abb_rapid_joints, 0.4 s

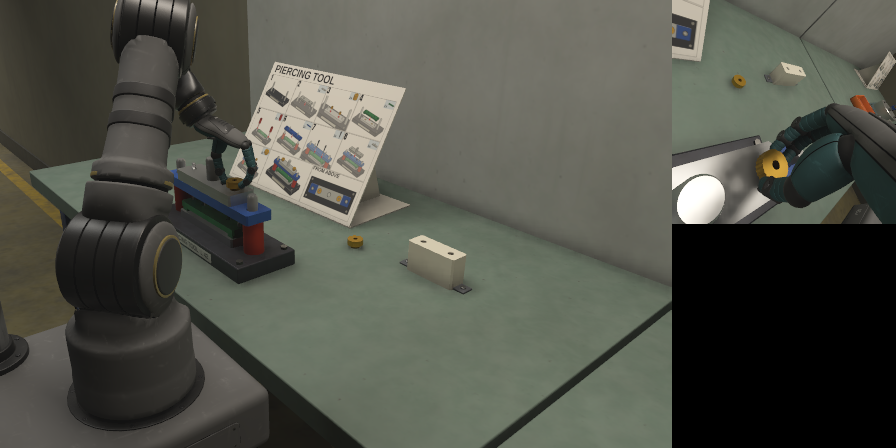R joints -40 29 24 85 -43 90 128, 373 298 147, 0 0 -100, 55 -84 0, 23, tips 12 21 104, 21 57 105, 5 56 106. Torso joints 545. Base. Camera -138 -573 500, 60 70 -40, 77 -64 2
MoveAbsJ [-39.6,29.2,23.6,85.0,-43.0,89.9,128.0], vmax, fine, tool0;
g_MoveTo 22.9;
Set_thumb [12.4,21.0,104.1];
Set_index [20.7,56.9,105.3];
Set_middle [5.3,56.2,105.6];
Set_torso [544.8];
Set_base [0.0,0.0,0.0];

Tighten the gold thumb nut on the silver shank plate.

MoveAbsJ [-42.8,40.6,18.7,66.5,-32.4,106.7,147.6], vmax, fine, tool0;
g_MoveTo 7.9;
Set_thumb [15.5,32.8,101.3];
Set_index [18.7,47.9,103.3];
Set_middle [4.3,46.3,102.6];
Set_base [0.2,-0.1,0.0];
